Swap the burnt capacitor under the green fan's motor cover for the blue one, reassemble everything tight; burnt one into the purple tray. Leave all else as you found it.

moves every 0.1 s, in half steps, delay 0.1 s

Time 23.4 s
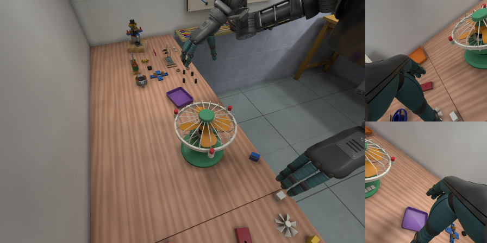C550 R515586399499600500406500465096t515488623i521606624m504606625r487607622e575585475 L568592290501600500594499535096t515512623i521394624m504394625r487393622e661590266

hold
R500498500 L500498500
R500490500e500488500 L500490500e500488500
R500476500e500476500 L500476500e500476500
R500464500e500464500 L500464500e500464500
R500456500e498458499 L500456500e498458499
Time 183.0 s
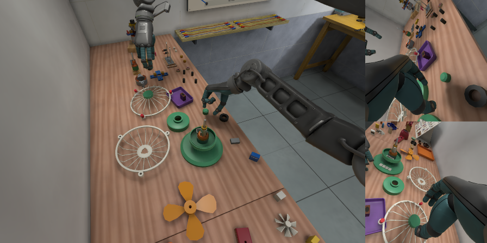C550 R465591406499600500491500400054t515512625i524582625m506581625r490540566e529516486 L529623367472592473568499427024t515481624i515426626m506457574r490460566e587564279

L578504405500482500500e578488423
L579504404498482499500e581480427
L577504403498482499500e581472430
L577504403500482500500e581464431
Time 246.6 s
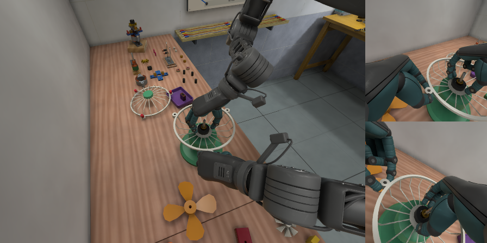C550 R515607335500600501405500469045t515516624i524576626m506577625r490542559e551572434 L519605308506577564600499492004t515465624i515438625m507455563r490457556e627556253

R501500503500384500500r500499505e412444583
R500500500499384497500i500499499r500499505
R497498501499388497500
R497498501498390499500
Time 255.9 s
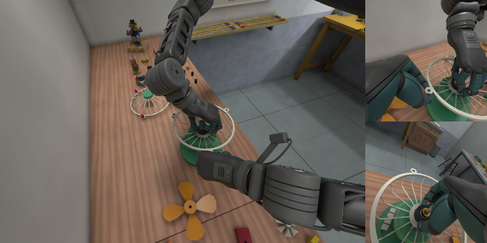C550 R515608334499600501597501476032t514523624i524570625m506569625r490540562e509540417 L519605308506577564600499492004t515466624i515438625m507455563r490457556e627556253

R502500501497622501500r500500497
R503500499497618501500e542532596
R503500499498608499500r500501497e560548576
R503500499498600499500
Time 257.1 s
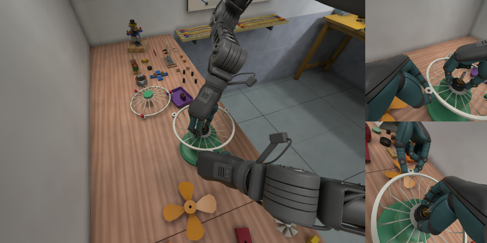C550 R515609335501600500425501434032t514523624i524570625m506569625r490543556e541566443 L519605308506577564600499492004t515465624i515438625m507455563r490457556e627556253

R501500498501592503500e562536419
R501500498502592501500e541524416
R499500497502592501500
R499500497502592501500e540510406
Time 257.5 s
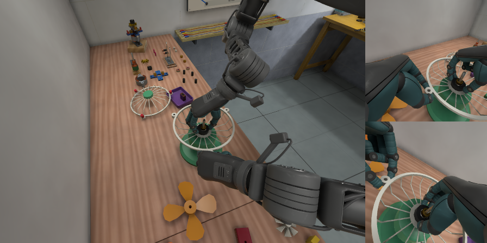C550 R515609335500600500400500493032t514523624i524569625m506569625r490543556e553574429 L519605308506577564600499492004t515465624i515438625m507455563r490457556e627556253

R501498498502564501500
R501498498502528501500
hold
hold
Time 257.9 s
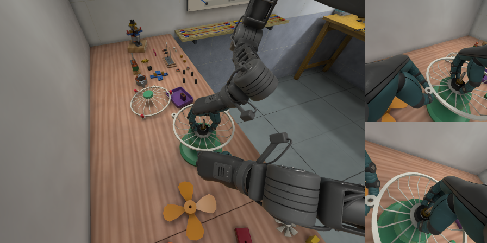C550 R515609335500600500404500529032t514523624i524569625m506569625r490543556e559575416 L519605308506577564600499492004t515465624i515438625m507455563r490457556e627556253

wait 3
Rt505530490r500501500
hold
hold
Rt503519495i499491498m500491497
R500498500500494500500t500503500i500498500m500498500
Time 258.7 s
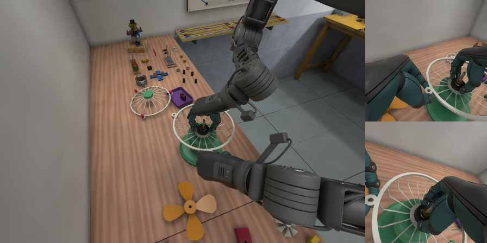C550 R515609335500600501404500529032t514523624i524570625m506569625r490543556e559575416 L519605308506577564600499492004t515465624i515438625m507455563r490457556e627556253

R500494500500476500500t500498500i500502500m500502500r500499500
R498492499500454500500t499496500i500504500m500504500
R498494499500422500500t500494499i500506499m500507499r500499501
R500498500500396500500t500495500i500506500r500499505e438476603
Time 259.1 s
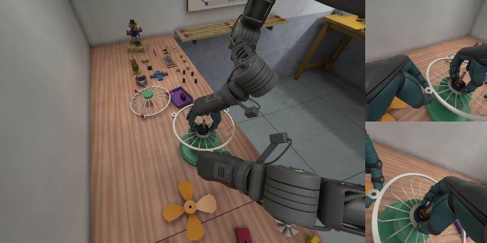C550 R515608335500600501401500513037t514520625i524572625m506572626r490543556e557575420 L519605308506577564600499492004t515465624i515438625m507455563r490457556e627556253

R501500503500382500500t501498500i500502500r500497506
R499500502498380499500m501501500r500498507
R499500502499378497500r500499505e410436582
R499500502499380497500r500500504
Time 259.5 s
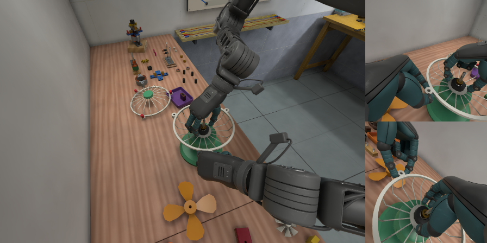C550 R515608334499600501428500431045t515516624i524576625m506577625r490540563e538565444 L519605308506577564600499492004t515465624i515438625m507455563r490457556e627556253

R496500503498388499500m500499500
R497502501498396499500
R497500501499424497500
R496498500499464497500
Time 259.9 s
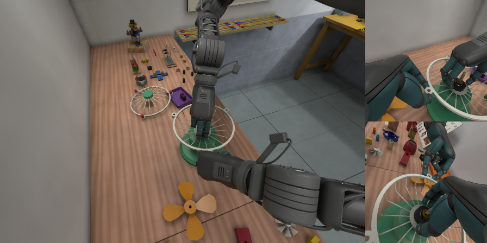C550 R515608334498600500496500400045t515517624i524576625m506576625r490540566e522552447 L519605308506577564600499492004t515465624i515438625m507455563r490457556e627556253

R500500500499490497500
hold
hold
hold
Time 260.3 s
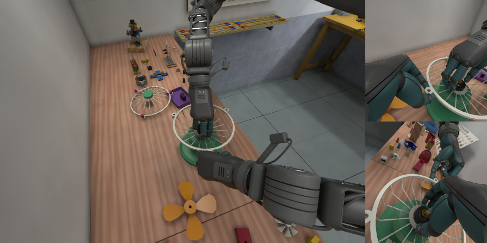C550 R515608334500600500505500400045t515517624i524576625m506576625r490540566e521551447 L519605308506577564600499492004t515465624i515438625m507455563r490457556e627556253

hold
R500502500
hold
R500502500
hold
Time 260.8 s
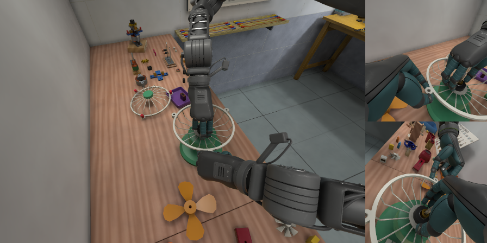C550 R514608334500600500505500400045t515517624i524576625m506576625r490540566e522551447 L519605308506577564600499492004t515465624i515438625m507455563r490457556e627556253

hold
Rt500501500i500499500m500499500
R501502503t500505500i500495500m500495500
R501504503500502500500
R501504503500504500500t500505500i500495500m500495500
R500502500500510500500t500504500i500495500m500495500
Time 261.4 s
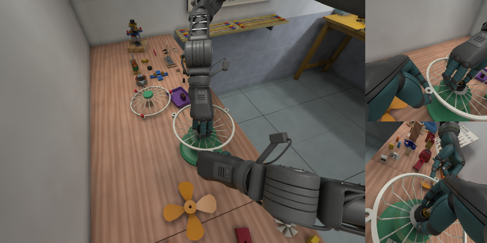C550 R515608335500600500504500400036t515521624i524571625m506572625r490540566e522551448 L519605308506577564600499492004t515465624i515438625m507455563r490457556e627556253

R500500500500524500500t500499500i500495500m500501500
R500500500500540500500t501505499i499498499m500497499
R500502500500552500500t502517496i499493498m500492497r500501498
R500500500500558500500t503527493i498489497m499487496r500500497
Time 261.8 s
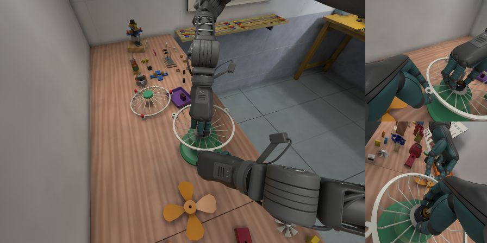C550 R515608335500600500484500401035t515521624i524570625m506572625r490540566e525554448 L519605308506577564600499492004t515465624i515438625m507455563r490457556e627556253

R500500500502568501500t502522495i499490498m499490497
R500500500501578503500t502524493i498489497m499488496r500500497
R499500497499584502500t503526492i498487497m500487496r500500497
R498500499499584502500t503528491i498486496m500486495e562546451
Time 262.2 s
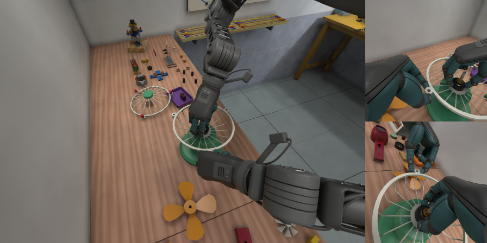C550 R515609335500600500438500421032t514523624i524569625m506571625r490540562e536563446 L519605308506577564600499492004t515465624i515438625m507455563r490457556e627556253

R498500499500584500500r500500497
R498500499502586501500
R497500501502586501500t506528491r500501497e553530424 Lt500494499i501507498
R500500500500486500500 L500500500
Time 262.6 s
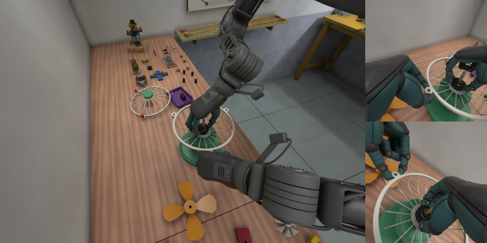C550 R515609335500600500403500477031t510524624i525568625m506571625r490541559e551573431 L519605308506577564600499492004t515465624i515438625m507455563r490457556e627556253

Rt510528491i497488497r500501498
hold
hold
Rt503527491i498486496r500501499
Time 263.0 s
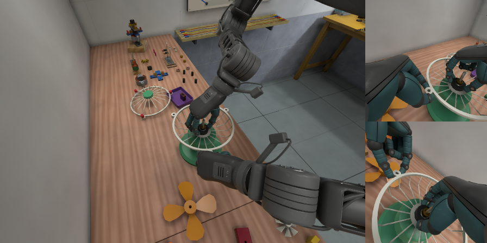C550 R515609335500600500409500458031t516524624i524570625m505570625r490542557e548571436 L519605308506577564600499492004t514465624i515438625m507455563r490457556e627556253

Rt503528490
R501500498500510500500t504534487i497482495m500484494r500501499
R501500498500526500500i497482494
R501500498500536500500m500483493
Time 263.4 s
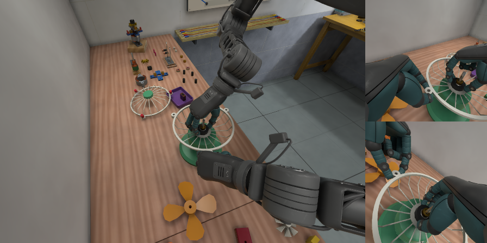C550 R515609335500600500408500462031t515524624i524569625m505570625r490543556e548571436 L519605308506577564600499492004t514465624i515438625m507455563r490457556e627556253

R500500500500538500500t506535486
R499500502500540500500t509535486i497483495
R499500502500540500500e518508464
R499500502500530500500 Lt501494498i501509498
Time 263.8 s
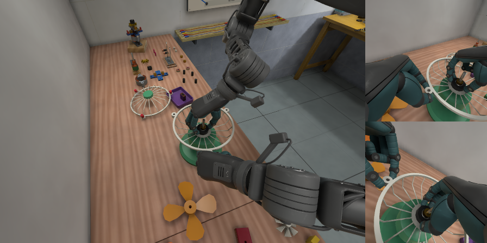C550 R515609335500600499400500491030t508524623i525568625m506571625r490543556e554574427 L519605308506577564600499492003t515465624i515437625m507455563r490457556e627556253

Rt514535487m499481493 Lt502492497i502511497
R500500504 Lt502491497i502513496
Rt517535486 Lt502490496i503515495m500500499
R500500500500500500500 Lt502488496i503517494
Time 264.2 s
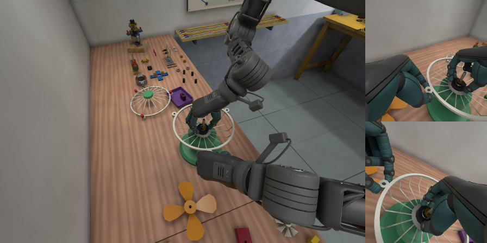C550 R515609335500600499400500496030t508524623i525567625m506571625r490543556e555574426 L519605308506577564600499492002t515464624i516437625m507455563r490457556e627556253

R500500500 Lr500500499
Rt517536486
hold
Rt518536486
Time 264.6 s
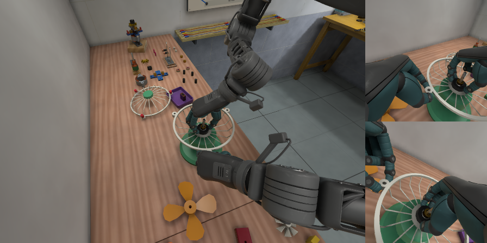C550 R515609335500600499400500495030t509524624i525567625m506571625r490543556e555574426 L519605308506577564600499492002t515463624i516438625m507455562r490457555e627556253

R500500500500500500500
hold
Rt518536485i496483494
hold
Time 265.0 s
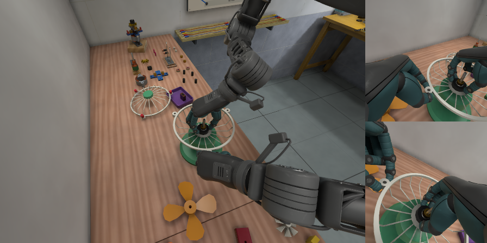C550 R515609335500600499400500494030t511524624i525568625m506571625r490543556e555574426 L519605308506577564600499492002t515463624i516438625m507455562r490457555e627556253

R498500499500498500500t512523493i497490497m500489496 Lt502493498i501510497
R498500499500482500500t501504500i500498500m500498500 Lt500499500i500502500
R499500502500472500500t499499500i501502500m500502500 Lt500502500i500498500
R499500502500480500500t499497500i501504500m500504500 Lt500504500i500496500
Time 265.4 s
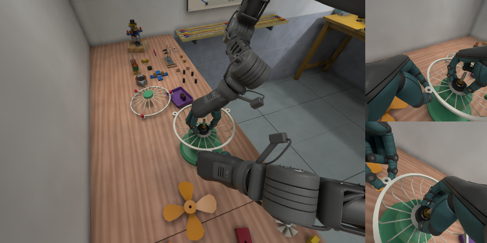C550 R515609335500600499401500483034t512521624i525569625m506571625r490543556e553574429 L519605308506577564600499492004t515465624i516436626m507455562r490457555e627556253

R500494500t499492499i500508500m500509500r500499502 L502494501t500510500i500492500m500501502r500501502
R500484500t501493499i499509500m500509500r500499505 L500482500t500520500i500481499m500501506r500501505
R500470500t503496500i499505500m501503500r500499506 L496470498497502501500i499480499m499501508r500501506
R500456500t503500500m501499500r500499505 L492460494495506502500i500482498m499501507r500501505
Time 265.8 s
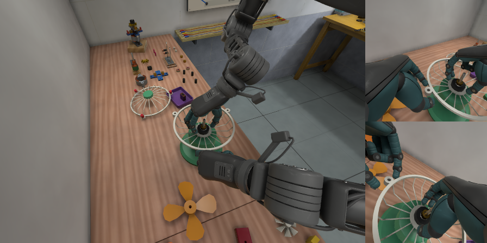C550 R515607335500600499402500480049t512515624i524577625m506579625r490542559e552573430 L520603308506577564600499492022t515478624i515424625m507456566r490458559e627556253

R500442504502498501500t502502501r500499505 L488466476483514502500i499496500m499500506r500501505
R503428513500490500500r500499504e478492504 L475484449462528508500i500505501m500500504r500501504
R505434534500476500500r500499503 L466514431449540512500i500508501r500501503
R509464570500452500500 L465554428445542514500r500501502
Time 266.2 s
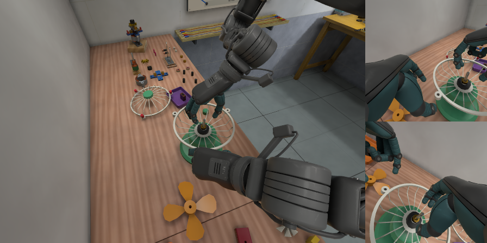C550 R515594336500600499403500476046t514516624i524577625m507577625r490540565e550573430 L516598300511587547598499478034t514485624i515417625m506457574r490459565e622553249

R517496599502434501500r500500501 L471586433451540517500
R522514610502424501500 L478604443456536520500
R521522608500424500500 L479598449463532519500
R520532605499424497500 L485582456470526518500
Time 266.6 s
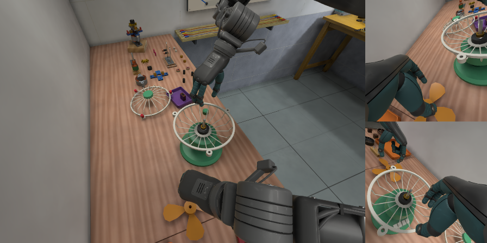C550 R518593356499600500425499434046t514516625i524577625m507577625r490540566e546564457 L511616285508599513588499452032t515486624i515421625m506457574r490460566e613552249

R520550600499430497500 L489558469479518514500
R515576584498442499500 L495532484487510507500
R512598565498456499500
R508608549500464500500
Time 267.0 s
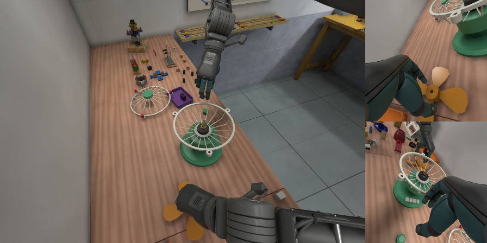C550 R522605375499600500462499408046t514516625i524577625m507577625r490540566e544540484 L508627280501600500582499442032t514486624i515421625m506457574r490460566e611554251

R507604542500470500500
R506590537500476500500
R504566527500482500500
R503534513
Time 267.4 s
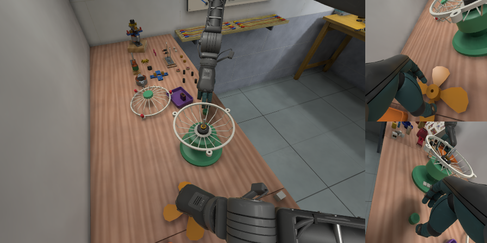C550 R523626384499600500483499402046t514516625i524577625m507577625r490540566e543536486 L508626279501600499582498442032t514486624i515421625m506457574r490460566e611554251

R501510503
hold
hold
R497512487t501502500 L491512509
R496524478t501506499i499498500m500497500r500500499e493524478 L481524515
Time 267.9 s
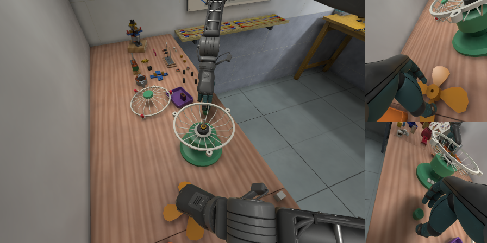C550 R523627384499600500484499401046t514516625i524577625m507577625r490540566e543537486 L508626279501600499582498443032t514486624i515421625m506457574r490460566e611554251

R497530480t501504500i500496500m500496500r500499500 L484530514
R497528492t500504500i500498500m500498500r500500499 L491528504
R501528498t500500501i500498500m500498500r500500501 L500528500
R502526501t500504499i500498500m500498499r500501500 L500526500
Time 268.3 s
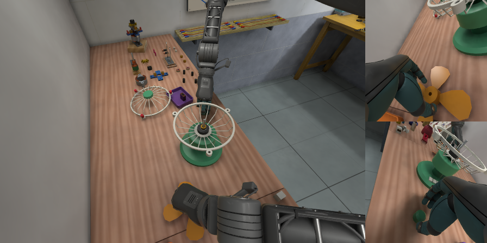C550 R523633381499600500484500401038t515521624i524574625m507574625r490540565e542542481 L506632282502600499582498442032t514486624i515421625m506457574r490460566e607557255

R500516500t500499500i500499500m500499500r500500501 L500518500
hold
R500500500
hold
